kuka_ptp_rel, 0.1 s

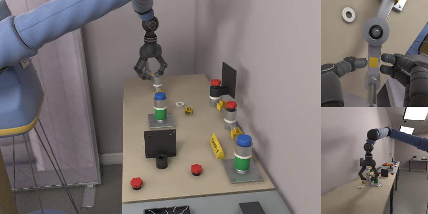R joints 115 5 -112 101 -65 22 -9, 677 163 126, -3 3 -100, -96 -26 2, 29, tips 0 -28 158, 15 23 160, -15 24 160. Torso joints 650. Base. Camera 447 -1354 712, 16 88 -44, 98 -19 -3

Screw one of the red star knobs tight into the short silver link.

PTP_REL {A1 0.87, A2 0.51, A3 0.55, A4 0.18, A5 -0.60, A6 0.92, A7 -0.26}
GRIP(40.7)
SET_thumb({thumb_x 0.0, thumb_y 1.1, thumb_z -0.5})
